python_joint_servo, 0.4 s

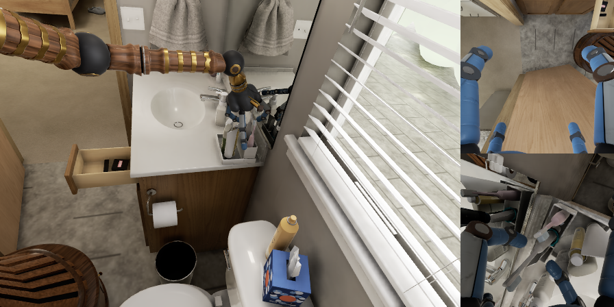R joints -18 58 75 65 130 63 26, 895 -480 306, 37 -24 -90, -27 90 -35, 53, tips 0 -36 166, 146 0 158, 0 36 166, -146 0 158. L joints -9 102 80 76 -100 -103 21, 704 575 739, 0 0 -100, 0 -100 0, 195, tips 0 110 179, 110 0 179, 0 -110 179, -110 0 179. Torso joints 527. Camera 63 -784 909, 68 30 -67, 51 -85 13
right.servo_j([-0.318, 1.015, 1.307, 1.134, 2.267, 1.100, 0.454])
right.gripper.move(0.053)
right.move_thumb(0.000, -0.036, 0.166)
right.move_index(0.146, 0.000, 0.158)
right.move_middle(0.000, 0.036, 0.166)
right.move_ring(-0.146, 0.000, 0.158)
left.servo_j([-0.156, 1.789, 1.392, 1.331, -1.741, -1.794, 0.358])
left.gripper.move(0.195)
left.move_thumb(0.000, 0.110, 0.179)
left.move_index(0.110, 0.000, 0.179)
left.move_middle(0.000, -0.110, 0.179)
left.move_ring(-0.110, 0.000, 0.179)
torso.move(0.527)

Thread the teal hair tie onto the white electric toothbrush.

right.servo_j([-0.354, 1.078, 1.258, 1.264, 2.241, 1.243, 0.414])
right.move_thumb(0.000, -0.037, 0.166)
right.move_index(0.145, 0.000, 0.158)
right.move_middle(0.000, 0.037, 0.167)
left.servo_j([-0.157, 1.787, 1.393, 1.332, -1.740, -1.792, 0.357])
torso.move(0.529)
